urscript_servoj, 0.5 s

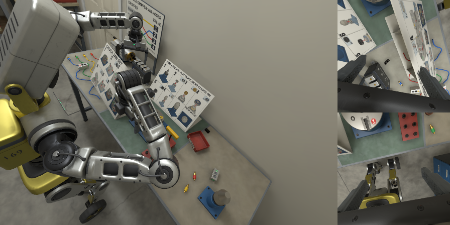R joints 102 50 -61 126 -58 115 -95, 287 -184 298, 0 0 -100, 0 -100 0, 110. L joints 120 19 -106 58 117 -100 88, 537 143 311, 0 0 -100, -77 64 0, 110. Torso joints 428. Base. Camera 82 -494 820, 55 36 -75, 73 -65 21
servoj([1.7853, 0.8670, -1.0570, 2.1910, -1.0202, 2.0107, -1.6540]) # right
rq_move(0) # right
servoj([2.0906, 0.3318, -1.8479, 1.0112, 2.0363, -1.7489, 1.5272]) # left
rq_move(0) # left
set_torso([0.428])
set_base([0.000, 0.000, 0.0000])

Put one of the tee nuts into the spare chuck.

servoj([1.7865, 0.8658, -1.0568, 2.1900, -1.0192, 2.0115, -1.6532]) # right
servoj([2.1280, 0.5705, -1.8940, 1.0926, 1.9877, -1.7752, 1.3765]) # left
rq_move(187) # left
set_base([0.000, 0.000, 0.0003])
